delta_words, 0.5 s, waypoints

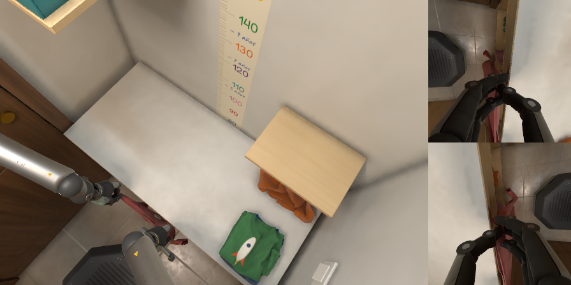R -183 1111 40, 13 98 17, -60 21 -77, 0, tips 0 -3 142, 23 1 144, 0 13 148, -23 2 144. L -388 1111 201, 14 98 16, 61 -21 77, 0, tips 0 4 144, 23 6 143, 0 -12 150, -23 5 143. Base. Camera 1176, 1 94 35, 100 -1 0

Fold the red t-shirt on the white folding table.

R right 30 down 28 away 38 tipaway 2 tipright 1 open 1t500508496i500500500m500487495r500499499 L right 31 down 27 away 38 tipaway 2 tipright 1t500487493i500500501m500518492r500500501 B500500500
